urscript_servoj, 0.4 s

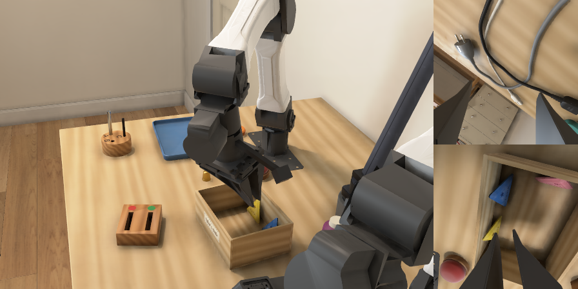R joints 50 20 92 80 85 109, 222 -17 80, -20 -11 -97, 84 50 -23, 17. L joints -22 -17 126 45 64 2, 324 327 113, 53 -25 -81, -19 89 -41, 75. Camera 514 690 613, -26 -83 -49, -96 29 1
servoj([0.8784, 0.3415, 1.6128, 1.4017, 1.4867, 1.9061]) # right
rq_move(197) # right
servoj([-0.3902, -0.2959, 2.1906, 0.7925, 1.1211, 0.0336]) # left
rq_move(0) # left

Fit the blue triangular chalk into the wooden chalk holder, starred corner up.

servoj([0.8799, 0.3426, 1.6379, 1.3837, 1.4732, 1.9048]) # right
